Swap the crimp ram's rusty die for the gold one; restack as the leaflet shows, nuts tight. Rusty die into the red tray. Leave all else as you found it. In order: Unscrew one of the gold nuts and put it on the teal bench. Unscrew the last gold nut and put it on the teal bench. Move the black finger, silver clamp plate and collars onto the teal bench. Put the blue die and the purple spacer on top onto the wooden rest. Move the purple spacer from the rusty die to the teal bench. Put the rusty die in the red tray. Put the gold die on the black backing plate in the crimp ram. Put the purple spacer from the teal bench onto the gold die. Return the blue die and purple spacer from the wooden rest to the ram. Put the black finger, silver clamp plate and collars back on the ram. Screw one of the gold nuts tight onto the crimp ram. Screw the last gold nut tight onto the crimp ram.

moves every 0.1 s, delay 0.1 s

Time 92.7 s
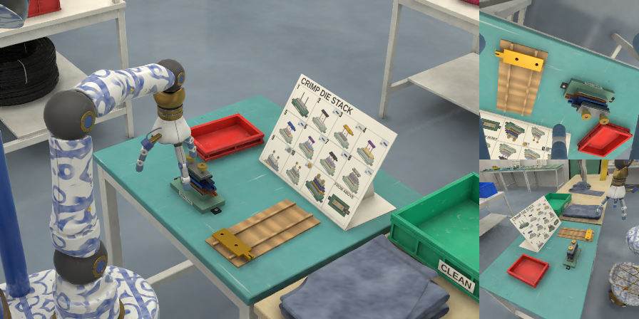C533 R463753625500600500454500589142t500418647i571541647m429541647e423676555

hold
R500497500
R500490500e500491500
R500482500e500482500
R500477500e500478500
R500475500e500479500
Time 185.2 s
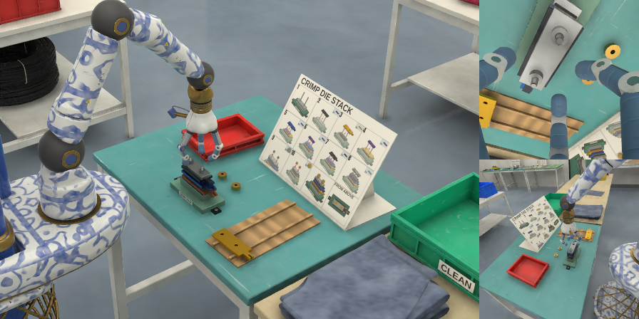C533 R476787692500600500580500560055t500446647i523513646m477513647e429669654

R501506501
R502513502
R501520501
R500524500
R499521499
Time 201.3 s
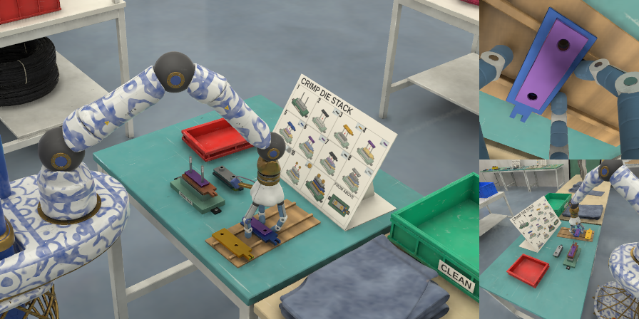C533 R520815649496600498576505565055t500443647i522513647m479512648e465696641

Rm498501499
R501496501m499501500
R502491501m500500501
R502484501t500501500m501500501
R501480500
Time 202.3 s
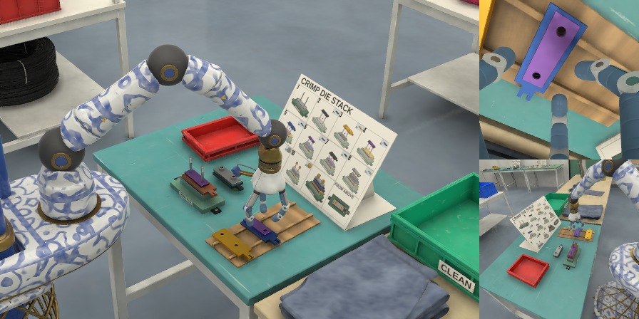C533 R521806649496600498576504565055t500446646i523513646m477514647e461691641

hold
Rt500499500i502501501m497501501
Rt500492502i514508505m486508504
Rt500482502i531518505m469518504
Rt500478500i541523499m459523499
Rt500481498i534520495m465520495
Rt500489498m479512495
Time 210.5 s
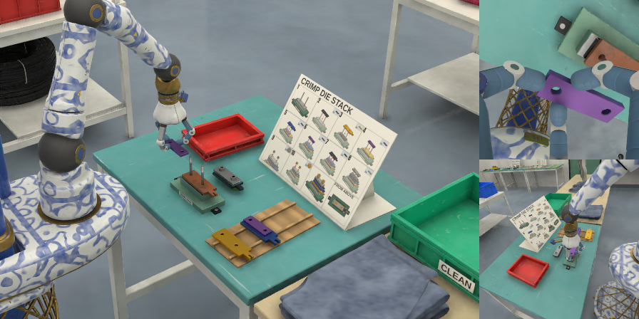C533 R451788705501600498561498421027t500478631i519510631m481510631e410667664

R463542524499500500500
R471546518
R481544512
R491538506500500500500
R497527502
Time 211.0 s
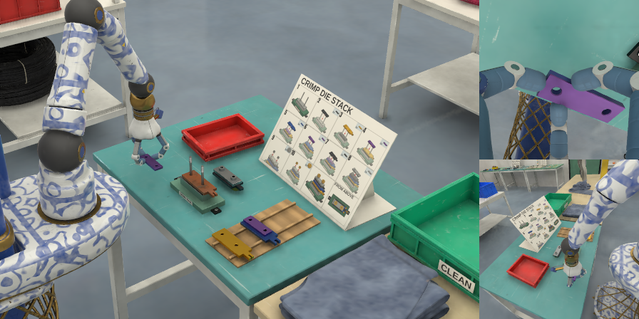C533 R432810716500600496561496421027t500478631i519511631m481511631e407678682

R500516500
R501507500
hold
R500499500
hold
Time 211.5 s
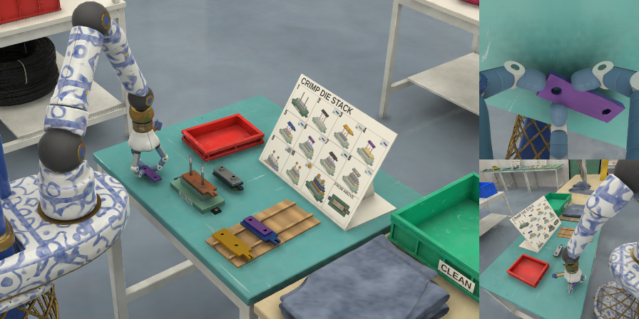C533 R432819717500600496561496421027t500478631i519511631m481511631e409684688

hold
hold
R500504500
R501507500t500506497
R501507500499500500500
R500506500
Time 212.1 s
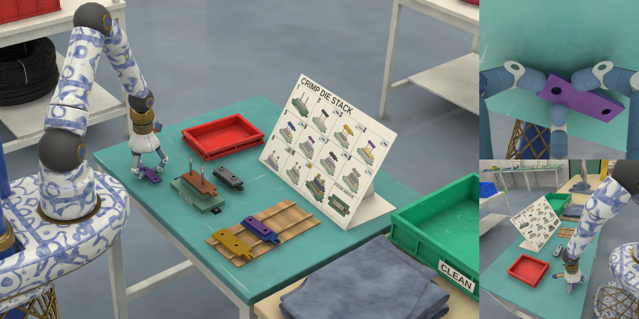C533 R432821717500600496561496421027t500478631i519510631m481511631e410685689

hold
hold
R500499500
hold
R500500500
hold
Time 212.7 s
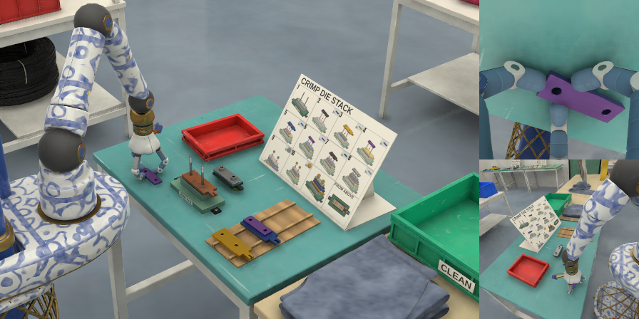C533 R432821717500600495561496421027t500478630i519511631m481511631e410686690

Rt500505498i486495492m514495491
R500501500t500502499i494498497m507498497
R500501500500501500500t500499500i500500501m501500500
R500501500500500500500i501500500m499500500
Rt500498500i501501500m499501499
R500498499t500498500i502501500m499501499
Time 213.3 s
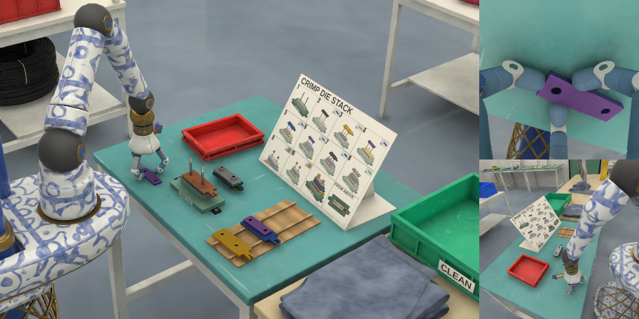C533 R432821717500600495561496421030t500477630i520511631m479511632e410686690

R500493499t500495500i504502500m498502499
R500489500i503502500m498502500
R500488500t500498501i503502501
R500492500t500499501m498501501
Rt500499502
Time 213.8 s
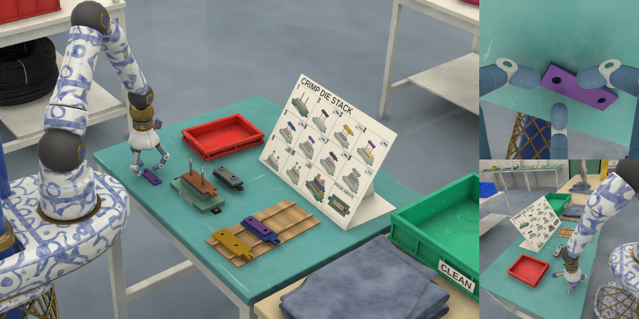C533 R432817717500600495561496421039t500472631i524513632m476514631e409683687

hold
hold
Rt500490504i495497502m505497502
hold
Ri495497502m505497502
Rt500497501i495497502m505497502
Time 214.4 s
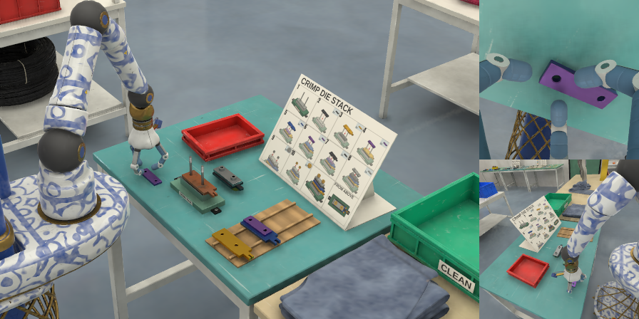C533 R432817717500600495561496421040t500463636i521512634m479512634e408683687

Ri495497502m505497502
Ri495497502m505497502
Ri497498502m504498502
Ri499500502m501499502
Ri501501503m499500503
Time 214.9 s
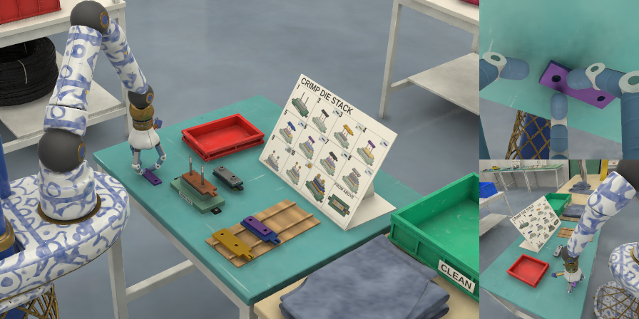C533 R432817717500600495561496421032t500461637i515508638m485508637e408683687

Rt500499501i502501503m498501503
Ri502501503m498502503
Ri502501503m498502503
R500499499500499500500t500499502i503502504m497502504
R503495498500496500500i504503504m496502504
R507490496500492501500t500497503i506504504m496502504
R514481492501485501500t500496504i506504504m496502504
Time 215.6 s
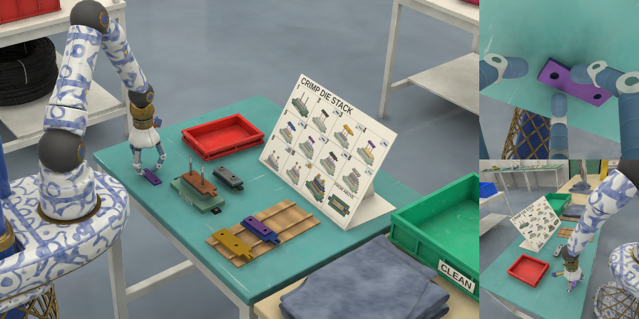C533 R433815716500600495564496423041t500459639i519511644m480512644e409682686

R522472486501477501500t500495504i504502503m498501502
R530465481501470501500t500494503i501501501
R536460478500466501500t500494503
R539459477500464501500t500493503i499499500
R541460476500462501500t500494502
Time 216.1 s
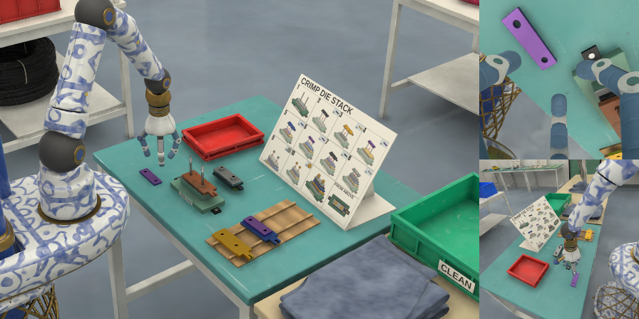C533 R447798708500600497594499465053t500450645i523514647m477513647e415672671

R543463474501462501500
R543467473500464501500
R542476475500467500500
R538486478500470500500
R531502482500474500500
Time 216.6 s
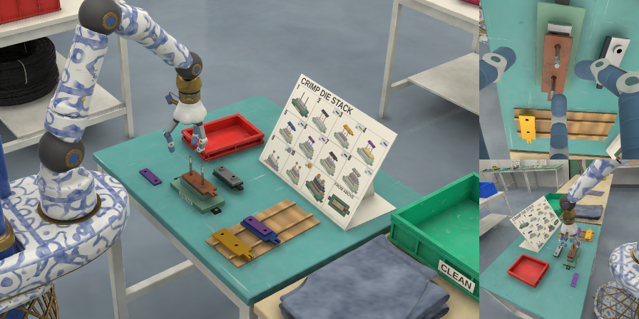C533 R470781695500600499595500530055t500446646i523513647m477513647e422667655

R522517487500478500500
R512526493500483500500
R505529497501488500500
R501529499501494499500
R500528500500498499500
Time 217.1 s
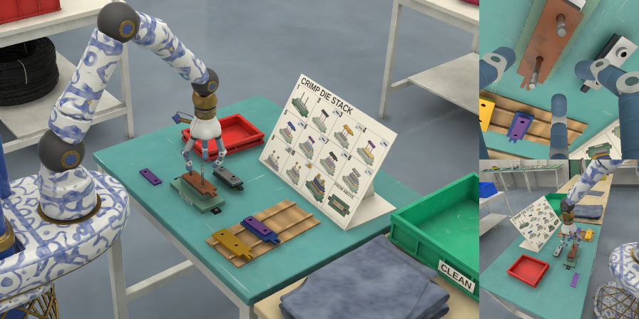C533 R479792690499600500580501560055t500446646i523513647m477513647e432671655

R500527501
R500526500
R499521499
R498515498
R498507499
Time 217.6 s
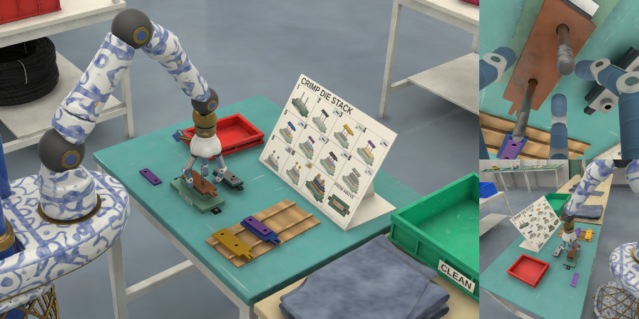C533 R479805690500600500580500561055t500446646i523513647m477513647e439677660

hold
hold
hold
Rt500511500i494496499m507496499
Rt500519501i494496500
Rt500518501m505497500
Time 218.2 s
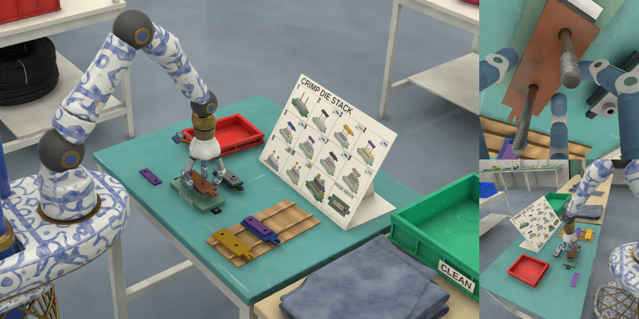C533 R478807690500600500580500561044t500453647i519511647m481511647e439678661

Rt500518499m502499500
Rt500522497i496498499m503497500
R502501501i495496498m505495499
Ri494493497m506493498
Ri493490495m506490496
Ri493488494m506488494
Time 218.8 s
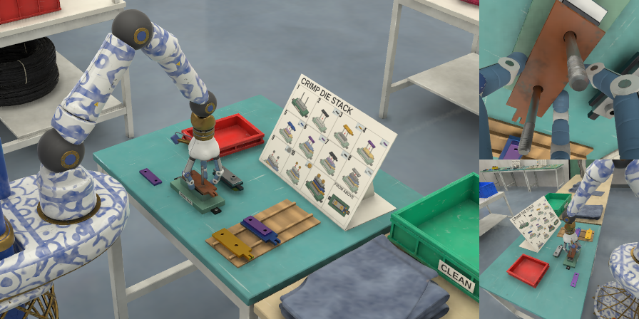C533 R477806689499600500580501561040t500457649i517512648m483512648e439678661

Ri493487494m504487495
hold
hold
R502494501
R502486501
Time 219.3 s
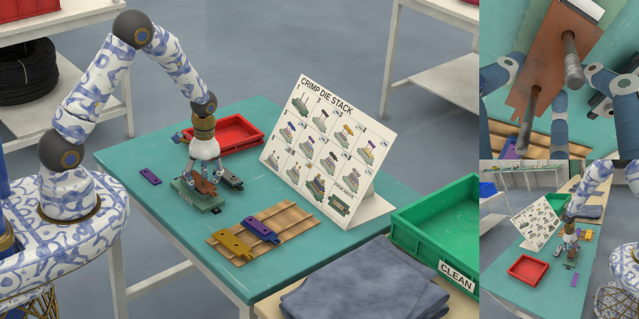C533 R478806690499600499580501561039t500456649i516510646m483510647e439678661

R502476501
R501469500
R501466500
R501466500
R501466501
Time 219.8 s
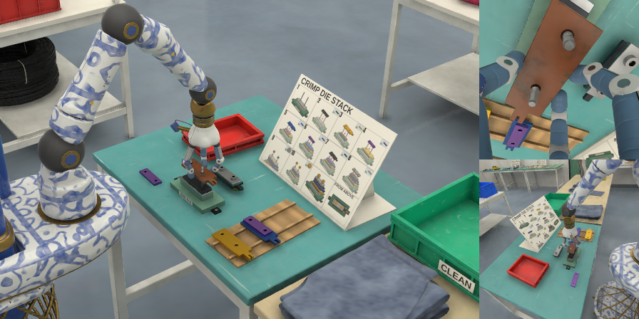C533 R478793690500600500580500561039t500455649i516510646m483510647e431671655

R501466501
R501468503500497500500i501500501m501500500
R501471508500493500500i502499502
R502480524499485500500i503497502m501497499
R504490540498478500500i502490499m501490497
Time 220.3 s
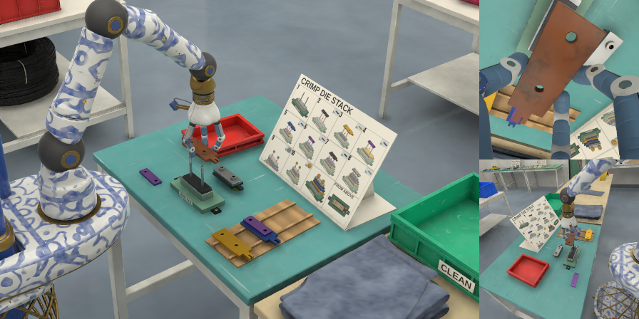C533 R478778692500600500576499564041t500460649i517515648m483515648e426667651

R506500554498472500500i500485497m502484496
R506506561499469500500i497484495m504483494
R506512564499467500500
R506516564499466500500
R506520563500466500500
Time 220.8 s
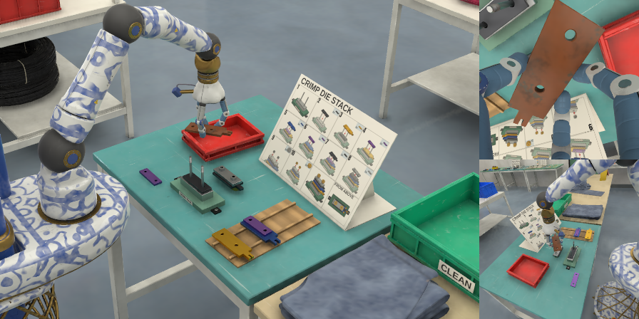C533 R481778720501600497534502594039t500458649i518512647m484513646e435677665

R506522562500467500500
R506525560499467499500
R506528558499467499500
R505530549500470500500
R504530537500475500500
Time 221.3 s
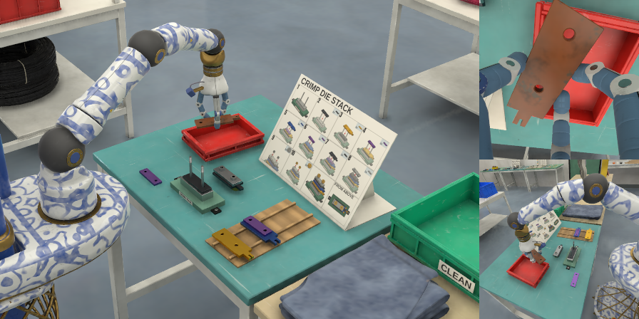C533 R483791753502600495472505596039t500458649i518512647m484512646e444705688

R502525522500483499500
R501517509501491499500
R501508502
hold
hold
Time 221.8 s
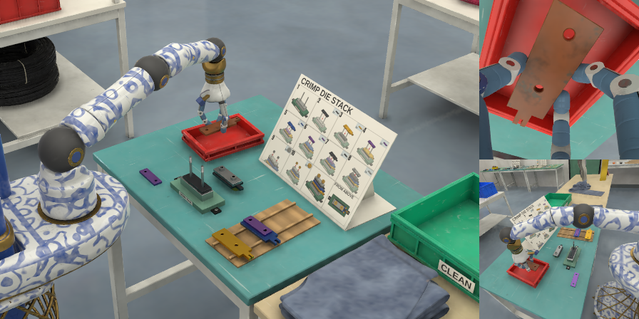C533 R484803764503600496447505584039t500458649i518512647m484512646e444724696

hold
hold
R498502501499501502500
R495506502499502503500
R495513502499502503500
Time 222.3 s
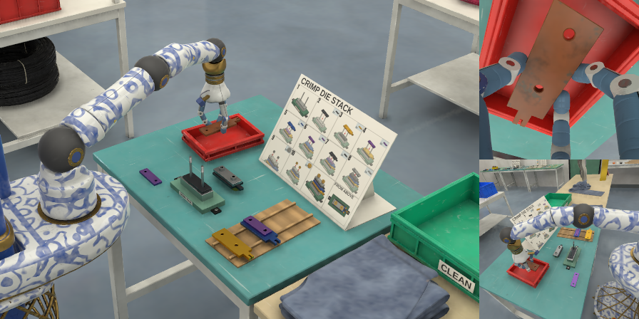C533 R483804764502600495447505585039t500458649i518512647m484512646e444726697

R497518500499501502500
R498520500
R499518501
R500513500
R500508500
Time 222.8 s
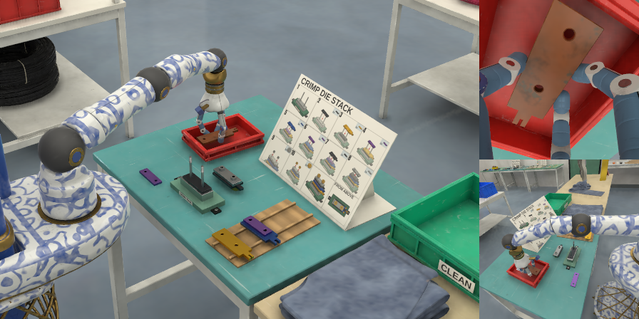C533 R482813765498600494449504586039t500458649i518512647m484512646e444735698

R500503500
hold
hold
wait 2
Rt500497499i504503500m492505500
Rt500478498i507504500m493504498
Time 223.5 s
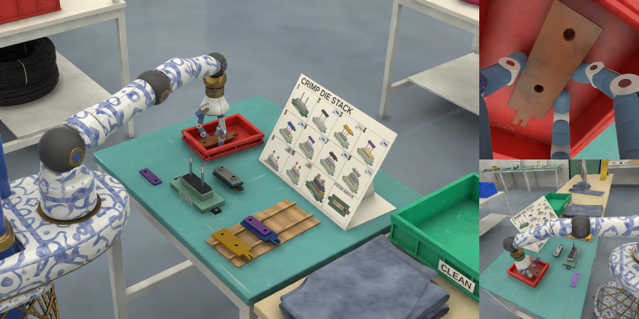C533 R482816765498600494449504586039t500458649i518512647m484512646e444736699

Rt500474498i509505500
R500500499t500476497i506503500m494503500
Rt500498499i501499500m498500502
Rt500510499i498498499m499498502
Rt500513500m501497501
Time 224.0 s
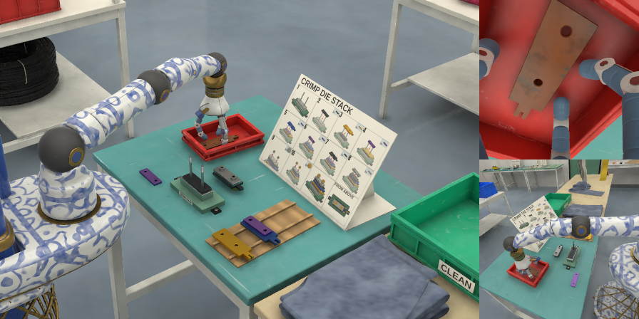C533 R482816764499600494449504586069t500431647i526516647m476517645e444736699

Rt500508500i498499500
Rt500504500i499499500
hold
Rm500499501
hold
R500499500
R500494500
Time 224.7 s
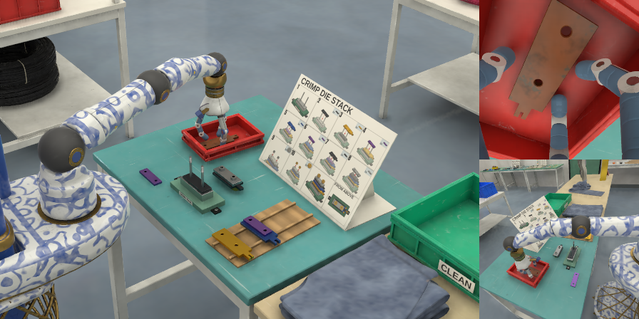C533 R482816764499600494449504586056t500445646i523514647m477513647e444736699

R500486500
R500476500
R499469499
R500470495500502500500
R501475488500505500500
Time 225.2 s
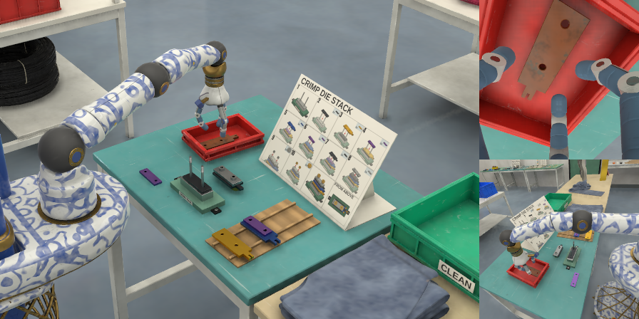C533 R482805764499600494449504586056t500445646i523514647m477513647e443730698

R504481474500509500500
R506486458500513500500
R508491446500516499500
R508494440500518499500
R508497437500519500500
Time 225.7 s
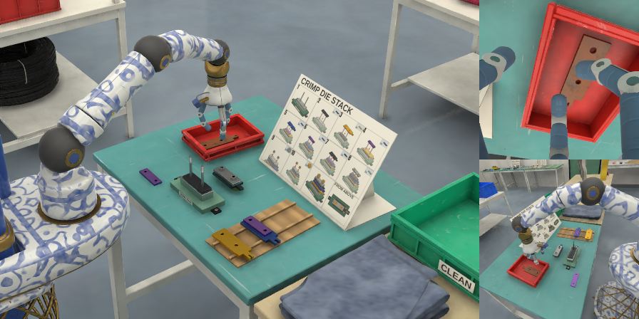C533 R485797744499600495470504595056t500445646i523514647m477513647e447705685

R508499437500519500500
R509500438500518500500
R508501438500518500500
R508503437500519500500
R508503438500519500500
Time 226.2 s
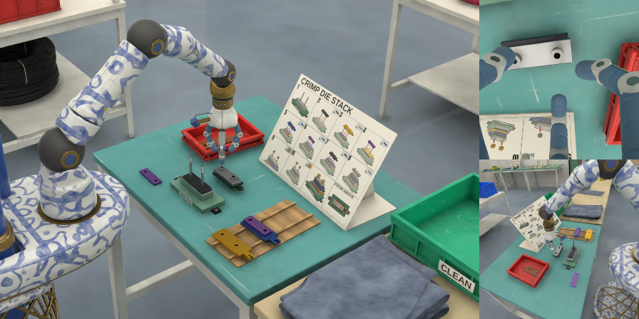C533 R490797710499600498505503600056t500445646i523514647m477513647e446686666

R509504438499519500500
R509505438500518500500
R508505438500518500500
R508505438500518500500
R508506439500518500500
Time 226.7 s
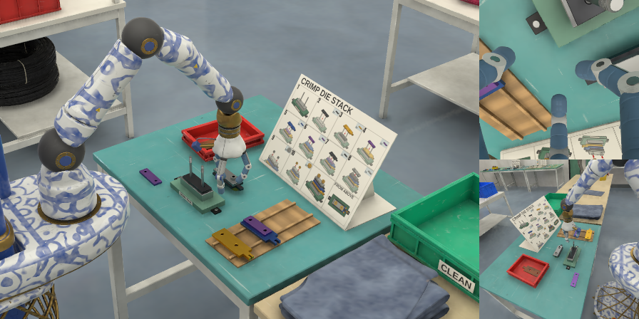C533 R496799674499600499542501591056t500445646i523514647m477513647e446678648

R508508438500519500500
R508509439500519499500
R508510441500518499500
R507510448500516500500
R506510457500513500500
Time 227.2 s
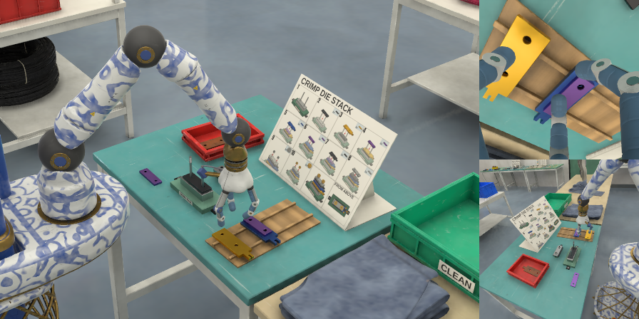C533 R501804644500600500568500573056t500445646i523514647m477513647e449678637

R504509472500509500500
R502508484500505500500
R501505493
R500501498499501499500
hold
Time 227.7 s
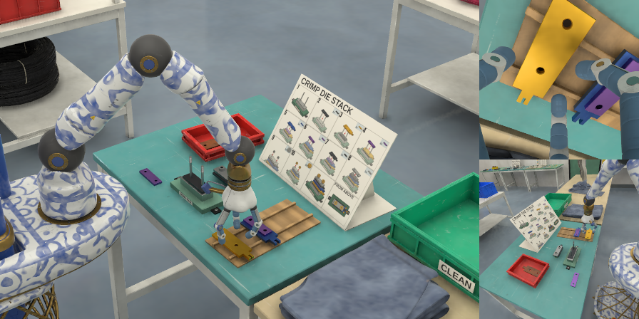C533 R503808633500600500576500565056t500445646i523514647m477513647e453681631

R500500501500500500500
R500500500
hold
R500500500
R501503501
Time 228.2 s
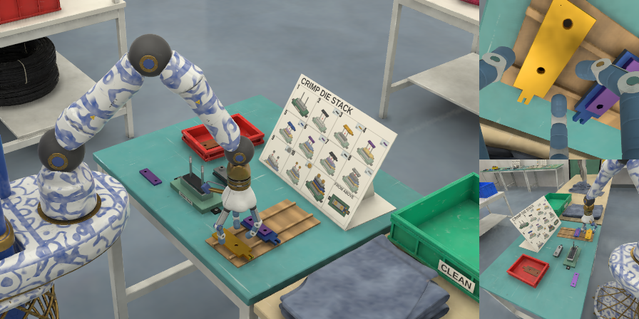C533 R503808633500600500576500564056t500445646i523514647m477513647e453680631

R501507502
R501513502
R501517502
R500514501
R499509500
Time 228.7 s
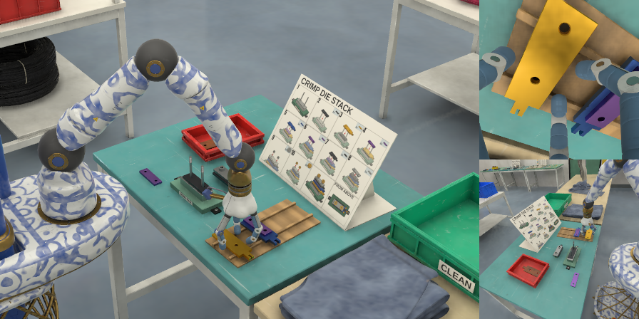C533 R503814634500600500577500564056t500445646i523514647m477513647e456684632

R500505500
R500502500
hold
Rm497501500
Rt500512500i493495500m505497500
Rt500519500i494495501m507496501
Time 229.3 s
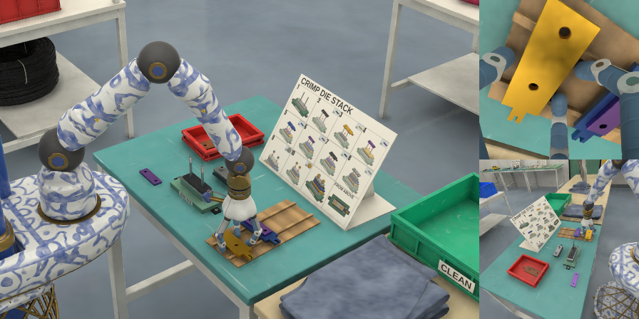C533 R503816634500600500576500564055t500445646i522513646m478513646e457685632

Rt500518500i493495500
Rt500517500i495497500m505497500
Rt500519499i493495498m506495498
Rt500519498i492493496m507492496
Ri491491495m507489495
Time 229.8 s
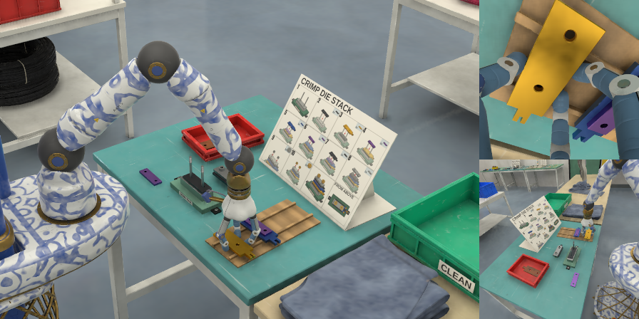C533 R503815634500600500577500564041t500458649i518512648m482513648e457685632

Ri493488495m506487495
Ri494486494m505485494
Ri495484494m505483494
hold
hold
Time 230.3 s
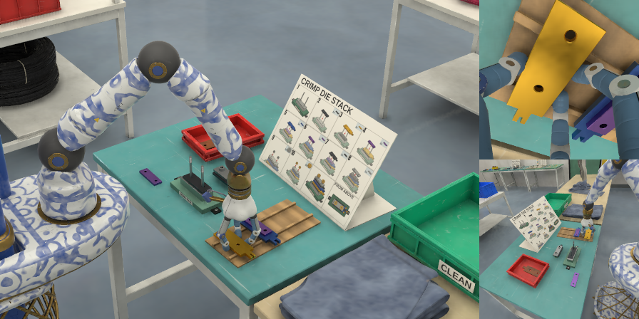C533 R503815634500600500576500564040t500457649i517511647m483512647e457685632

hold
R499495500
R499488500
R498476504
R496465511500501500500
